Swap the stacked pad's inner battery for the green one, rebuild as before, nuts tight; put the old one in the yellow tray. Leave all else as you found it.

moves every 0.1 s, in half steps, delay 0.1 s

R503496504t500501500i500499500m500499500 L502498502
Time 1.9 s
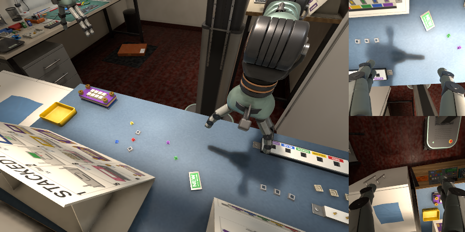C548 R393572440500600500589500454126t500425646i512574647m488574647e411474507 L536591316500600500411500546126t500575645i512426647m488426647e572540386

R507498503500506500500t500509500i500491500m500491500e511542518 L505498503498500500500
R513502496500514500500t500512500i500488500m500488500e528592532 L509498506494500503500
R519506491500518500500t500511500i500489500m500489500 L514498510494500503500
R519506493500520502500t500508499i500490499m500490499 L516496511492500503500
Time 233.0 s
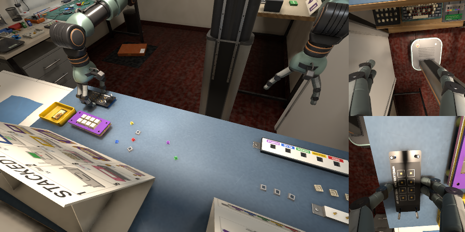C548 R419613379500600498463498407060t500461646i512538647m488537646e451540451 L596602368500600501412499548126t500575645i512426647m488426647e633530436

hold
Ri500503500m500503500
hold
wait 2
R502468502
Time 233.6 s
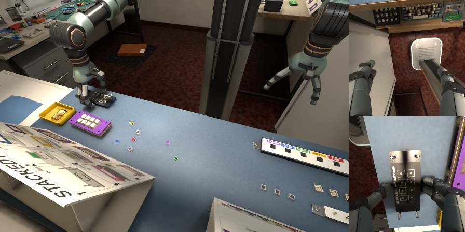C548 R419613379500600498463498407068t500457646i512542647m488542646e451540451 L596602368500600501412499548126t500575645i512426647m488426647e633530436

R502438500
R503440491
R504462479
R505478460500502500500
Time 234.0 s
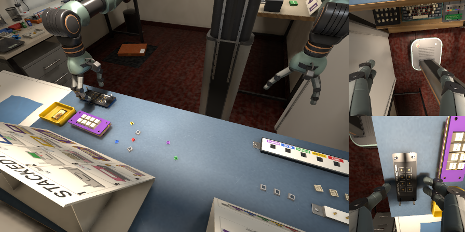C548 R419603377500600498463498407068t500457646i512542647m488542646e448537453 L596602368500600501412499548126t500575645i512426647m488426647e633530436

R508492444
R511498423500502500500
R512500406500504500500
R513498402
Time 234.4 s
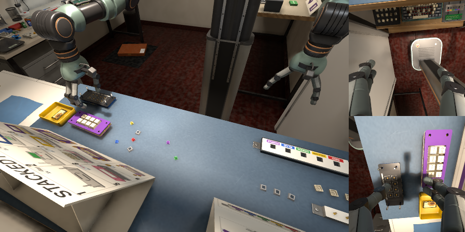C548 R421601363500600498461498408068t500457646i512542646m488542646e452541440 L596602368500600501412499548126t500575645i512426647m488426647e633530436

R513498412500502502500
R509502437500502502500
R506504464
R503502485
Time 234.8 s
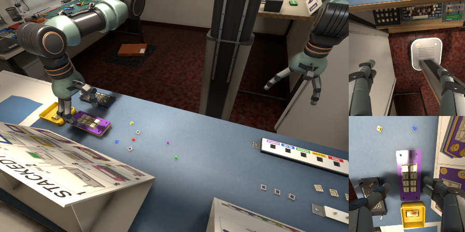C548 R423602346500600499459499409068t500457646i512542646m488542646e458542420 L596603367500600501412499548126t500575645i512426647m488426647e633530436

hold
hold
hold
hold
hold
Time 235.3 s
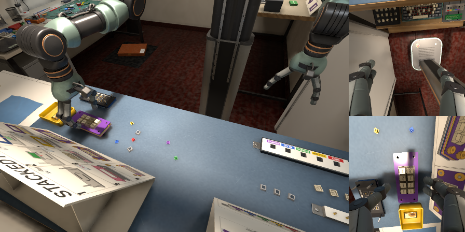C548 R423602345499600499459498409068t500457646i512542646m488542646e458542417 L596603368500600501412499548126t500575645i512426647m488426647e633530436

R500498502
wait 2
R500524502
R498548502
R500548502
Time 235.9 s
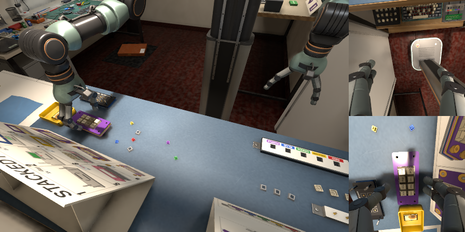C548 R423606345499600499459499409068t500457646i512542646m488542646e459542417 L596603368500600501412499548126t500575645i512426647m488426647e633530436

R500534500
R500516502
R500504502
hold
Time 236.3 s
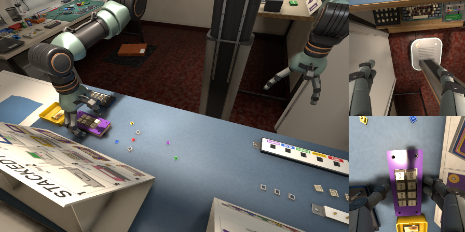C548 R423612345499600499459499409068t500457646i512542646m488542646e459542416 L596603368500600501412499548126t500575645i512426647m488426647e633530436

hold
Rt500504500i500496500m500496500
Rt500505500i500495500m500495500
Rt500505500i500495500m500495500
Rt500505500i500495500m500495500
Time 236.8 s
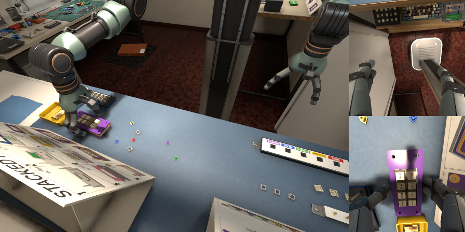C548 R423613345499600499459498409063t500459646i512540647m488540646e460542416 L596603368500600501412499548126t500575645i512426647m488426647e633530436

Rt500505500i500495500m500495500
Rt500505500i500495500m500495500
Rt500501500i500499500m500499500
Rt500505499i500497500m500497500
Rt500511498i500493499m500493499
Rt500515497i500490498m500490498
Rt500513497
